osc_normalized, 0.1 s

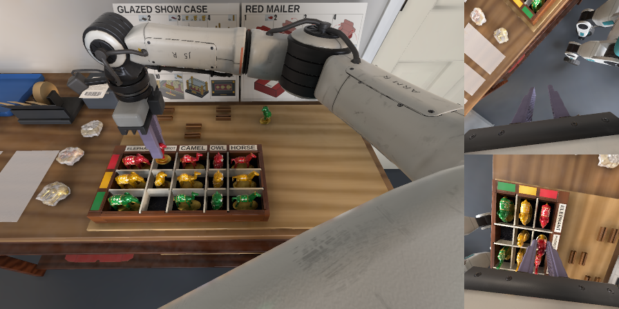R 519 -10 102, 0 0 -100, 91 -41 0, 23. L 329 381 241, 0 0 -100, -88 -48 0, 32. Base. Head -25 53. Camera 137 -32 519, 55 -26 -80, -42 -91 0

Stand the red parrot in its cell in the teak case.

[-0.002, -0.001, -0.054, 0.000, 0.000, 0.000, 1.00, 0.000, 0.000, 0.000, 0.000, 0.000, 0.000, 0.49, 0.000, 0.000, 0.000, 0.000, 0.000]
